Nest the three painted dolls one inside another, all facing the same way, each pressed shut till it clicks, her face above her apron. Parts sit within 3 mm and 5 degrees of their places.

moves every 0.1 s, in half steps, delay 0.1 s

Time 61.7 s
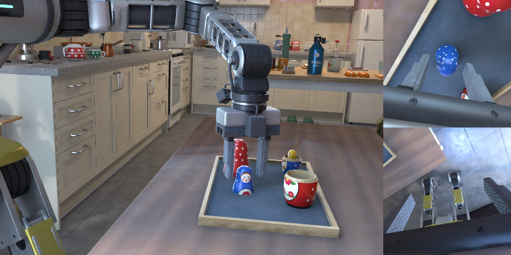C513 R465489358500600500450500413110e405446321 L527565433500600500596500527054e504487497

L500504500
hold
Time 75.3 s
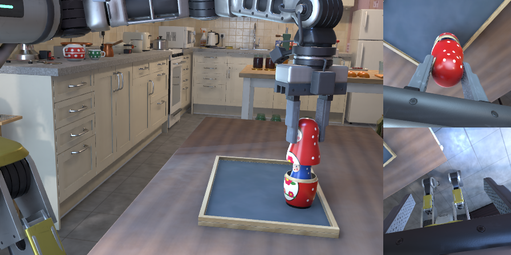C513 R465489358500600500450500413110e405446321 L550544419500600500596500528043e508479477

L500526500
L500514500
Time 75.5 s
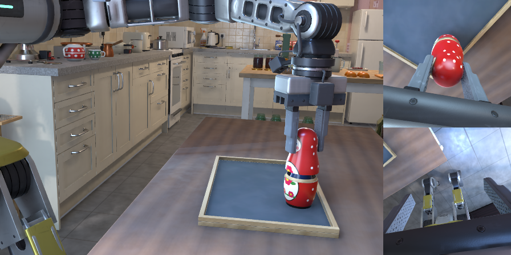C513 R465489358500600500450500413110e405446321 L550547419500600500596500528043e508481477

hold
L500500500
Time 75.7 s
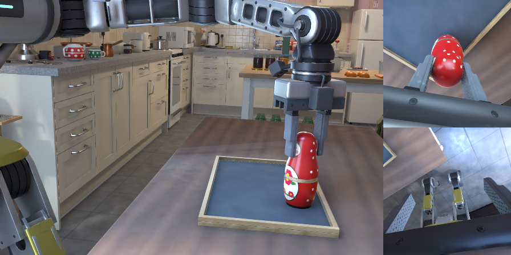C513 R465489358500600500450500413110e405446321 L550548419500600500596500528043e508481477

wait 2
L500504500
L499510498
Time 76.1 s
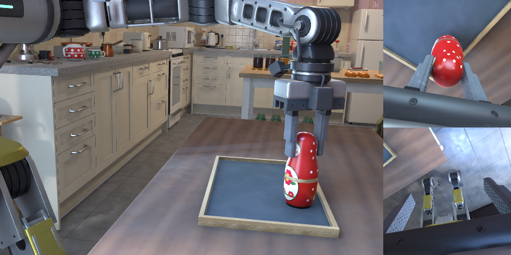C513 R465489358500600500450500413110e405446321 L550548419500600500596500528043e508481477

L499512498
L500510500
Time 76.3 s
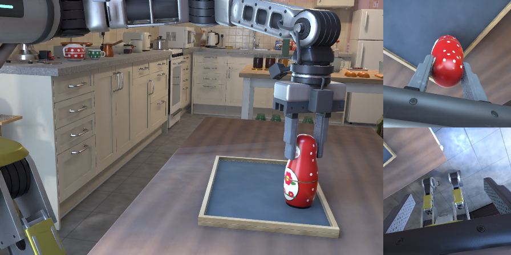C513 R465489358500600500450500413110e405446321 L550549419500600500596500528043e508482476

L498512501
L500516500
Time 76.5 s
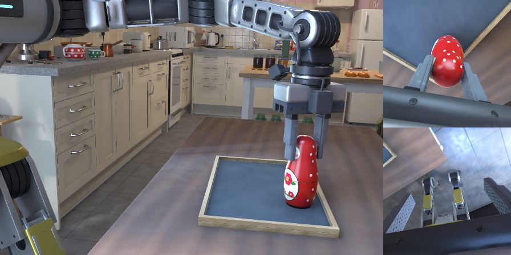C513 R465489358500600500450500413110e405446321 L550550419501600500596499528043e508482477

hold
L500514500
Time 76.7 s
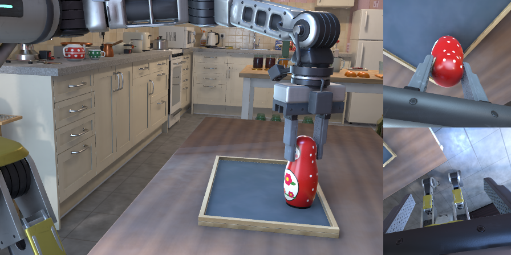C513 R465489358500600500450500413110e405446321 L550550419500600500596500528043e508482476

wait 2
L500508500
L500502500
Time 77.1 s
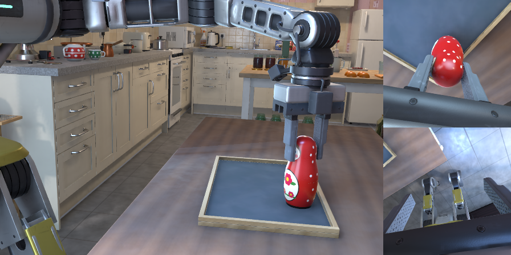C513 R465489358500600500450500413110e405446321 L550550419500600500596500528043e508482476

L500496500
L500492500
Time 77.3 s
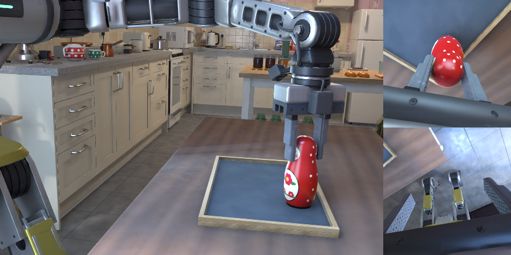C513 R465489358500600500450500413110e405446321 L550550419500600500596500528043e508482477

L500492500
hold
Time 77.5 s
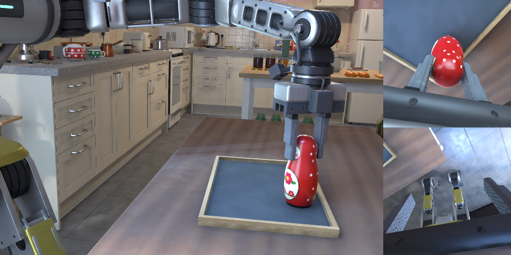C513 R465489358500600500450500413110e405446321 L550549419500600500596500528043e508481477

hold
L500502500
L500506500
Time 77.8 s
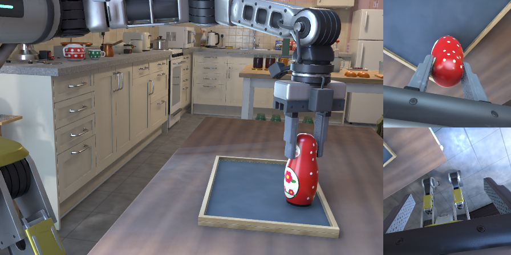C513 R465489358500600500450500413110e405446321 L550549419500600500596500528043e508481477

L500506500
L500504500
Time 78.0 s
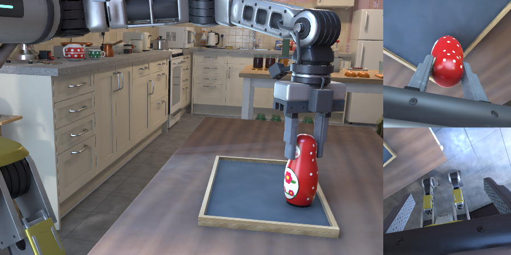C513 R465489358500600500450500413110e405446321 L550549419500600500596500528043e508482477

hold
hold
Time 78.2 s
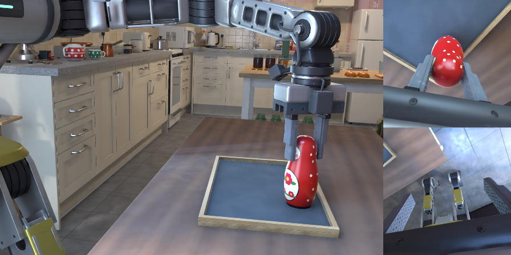C513 R465489358500600500450500413110e405446321 L550550419500600500596500528043e508482477

L498502501500500500532
hold
L500502500
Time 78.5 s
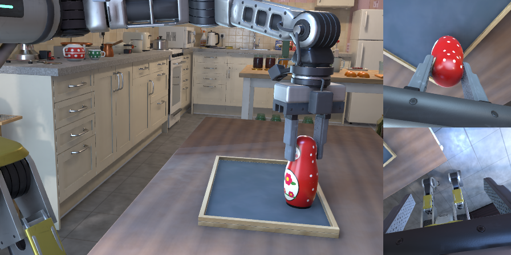C513 R465489358500600500450500413110e405446321 L550550419500600500596500528067e508482477

hold
L500496500
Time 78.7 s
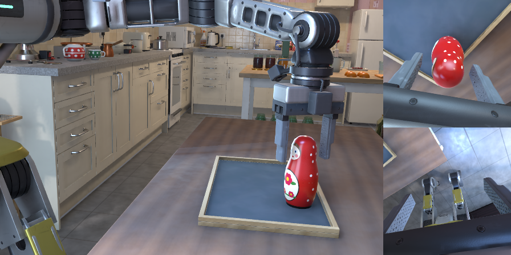C513 R465489358500600500450500413110e405446321 L550550419500600500596500528075e508482477

L500482500
L500464500
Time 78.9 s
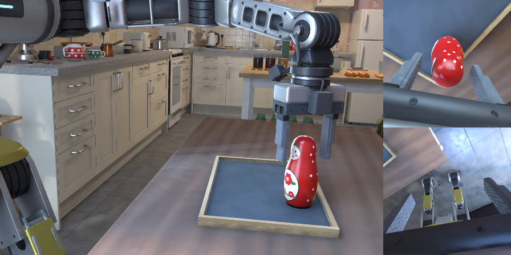C513 R465489358500600500450500413110e405446321 L550549419500600500596500528075e508481477

L497440499
L491424497
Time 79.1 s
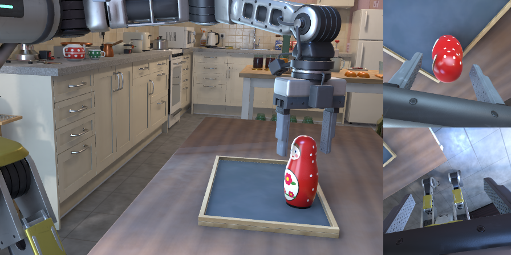C513 R465489358500600500450500413110e405446321 L550544419500600500596500528075e508479477

L463426491
L435438481
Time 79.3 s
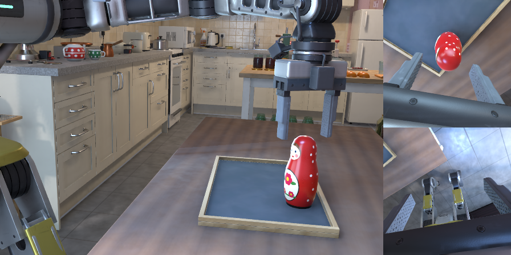C513 R465489358500600500450500413110e405446321 L549538419500600500596500528075e507477478

L423454477
L424468479
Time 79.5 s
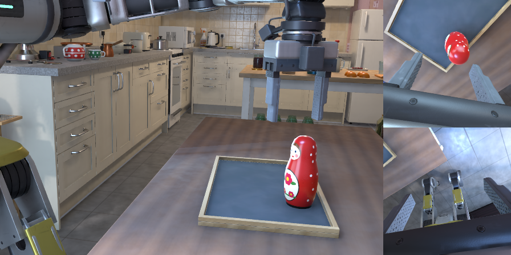C513 R465489358500600500450500413110e405446321 L540529416501600500596499528075e506472481

L440488484e496482506
L461504490
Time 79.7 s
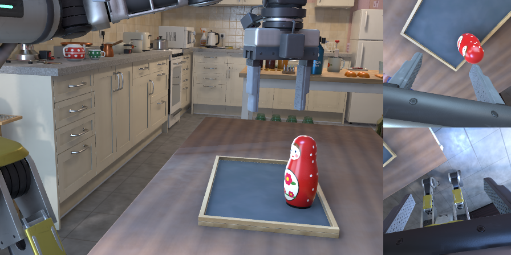C513 R465489358500600500450500413110e405446321 L532526414501600500596499528075e506470482

L481508494
hold
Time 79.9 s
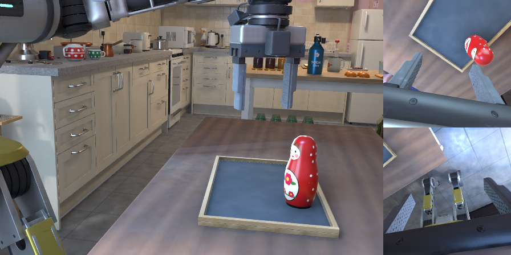C513 R465489358500600500450500413110e405445321 L528527413501600500596499528075e506469482

L500500500
hold
